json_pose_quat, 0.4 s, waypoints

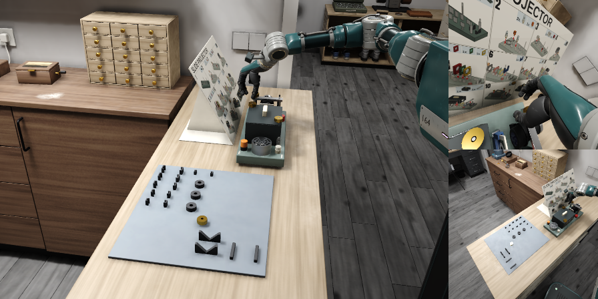R 404 -634 125, 1 0 -100, 52 -86 0, 32, tips 16 23 124, 24 70 125, 6 71 125, -10 40 66, -21 39 59. Base. Camera 673 780 695, -11 -87 -49, -99 12 2
{"arm": {"position": [0.404, -0.634, 0.125], "rotation": [0.001, -0.964, -0.267, -0.007], "gripper": 0.032, "thumb": [0.016, 0.023, 0.124], "index": [0.024, 0.070, 0.125], "middle": [0.006, 0.071, 0.125], "ring": [-0.010, 0.040, 0.066], "little": [-0.021, 0.039, 0.059]}, "base": [0.000, 0.000, 0.000]}

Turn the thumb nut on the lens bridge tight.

{"arm": {"position": [0.378, -0.642, 0.125], "rotation": [0.001, -0.964, -0.266, -0.008], "thumb": [0.016, 0.023, 0.125], "index": [0.024, 0.069, 0.126], "ring": [-0.010, 0.040, 0.065]}, "base": [0.000, 0.000, -0.001]}
